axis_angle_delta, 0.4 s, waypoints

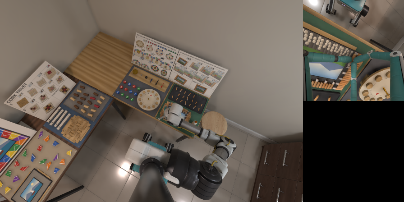R 355 45 6, 2 24 -97, 8 97 24, 3, tips 0 -11 166, 5 4 167, -5 4 167. Camera 27 16 1179, 33 15 -93, 39 -92 0

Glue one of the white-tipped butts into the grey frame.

position: 0.1 -0.1 -1.3; gripper: 0.0; thumb: 0.0 0.3 0.0; index: -0.4 -0.3 -0.3; middle: 0.4 -0.3 -0.3
